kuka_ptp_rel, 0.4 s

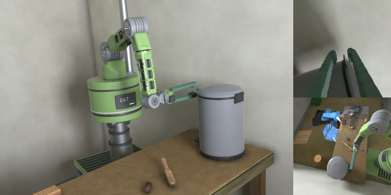R joints 5 66 106 79 92 -71, 522 277 352, -12 99 0, 19 2 98, 37. Torso joints 136. Camera 1887 -822 739, -84 48 -23, 51 85 -8

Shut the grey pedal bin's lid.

PTP_REL {A1 6.08, A2 -1.99, A3 3.07, A4 -5.88, A5 0.44, A6 -1.27}
GRIP(88.9)
